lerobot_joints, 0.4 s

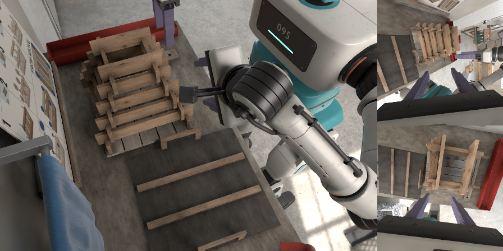R joints 146 40 -119 104 -48 92 62, 385 -196 1154, 0 0 -100, -14 -99 0, 70. L joints 94 39 -55 92 126 -92 -124, 416 61 1222, -13 -70 -71, -12 -69 71, 72. Torso joints 364. Base. Camera 658 411 1709, -27 -47 -84, -87 49 1
{"right_j1.pos": 145.9, "right_j2.pos": 40.5, "right_j3.pos": -118.9, "right_j4.pos": 104.3, "right_j5.pos": -48.4, "right_j6.pos": 92.1, "right_j7.pos": 61.8, "right_grip.pos": 55, "left_j1.pos": 94.5, "left_j2.pos": 39.1, "left_j3.pos": -55.0, "left_j4.pos": 91.5, "left_j5.pos": 125.8, "left_j6.pos": -92.1, "left_j7.pos": -123.8, "left_grip.pos": 56, "t1.pos": 364.1, "forward.pos": 0.0, "left.pos": 0.0, "turn_left.pos": 0.0}

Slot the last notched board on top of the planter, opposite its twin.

{"done": true}
